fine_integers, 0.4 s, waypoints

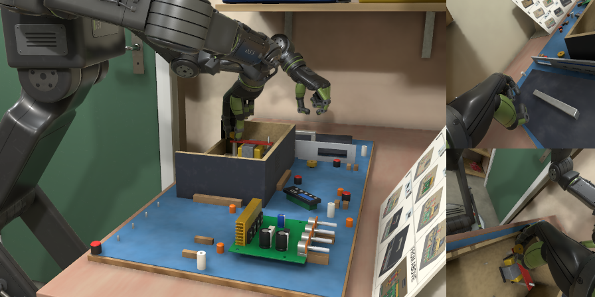R 388 23 91, -1 -1 -100, -46 89 0, 16, tips 15 32 124, 24 63 125, 6 63 125, -10 42 56, -22 42 51. L 582 240 86, 13 -12 -98, -75 63 -17, 11, tips 18 -28 106, 18 -66 108, 6 -43 74, -10 -40 66, -22 -39 60. Base. Camera 500 -1087 390, -12 95 -29, 99 12 -1
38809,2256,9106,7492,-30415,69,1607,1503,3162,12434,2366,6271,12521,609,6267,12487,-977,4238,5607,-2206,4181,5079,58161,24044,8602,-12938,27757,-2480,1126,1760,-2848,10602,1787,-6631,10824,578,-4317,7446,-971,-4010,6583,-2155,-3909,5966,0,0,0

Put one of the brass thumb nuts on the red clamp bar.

38833,2058,8906,1484,-31354,10,199,1710,4786,11887,2220,5392,12245,630,5419,12136,-986,4254,5596,-2146,4100,5149,58209,23994,8503,-12938,27758,-2467,1210,1757,-2843,10602,1830,-6564,10814,577,-4324,7463,-973,-4019,6568,-2138,-3908,5969,-20,-81,-5
